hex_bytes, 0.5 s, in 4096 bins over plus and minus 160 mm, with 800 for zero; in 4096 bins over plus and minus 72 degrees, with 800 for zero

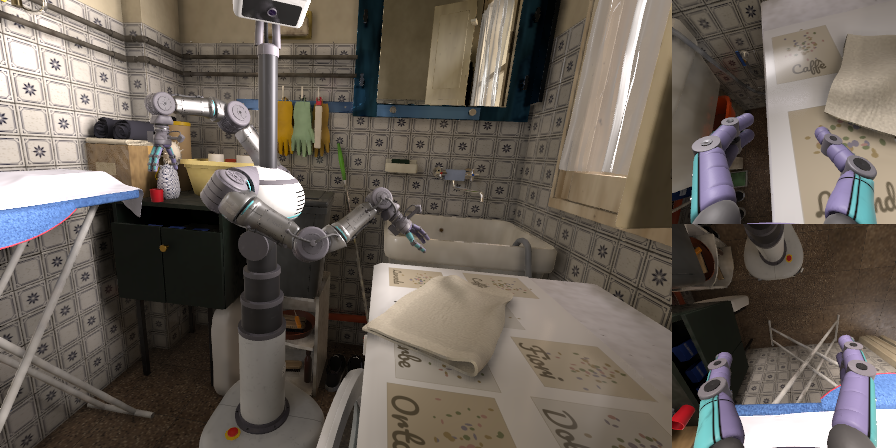R -490 72 923, 0 100 0, -15 0 -99, 83, tips 0 -50 96, 8 49 97, -8 49 97. L 250 238 828, 76 64 -10, -31 22 -93, 50, tips 0 32 96, 8 -30 97, -8 -30 97. Camera 316, 1 23 97, 100 -5 0

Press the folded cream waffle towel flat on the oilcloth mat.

80080080080080080000080080080080080080080080080072E6406D667D8B47C664B800800800800800800800800800
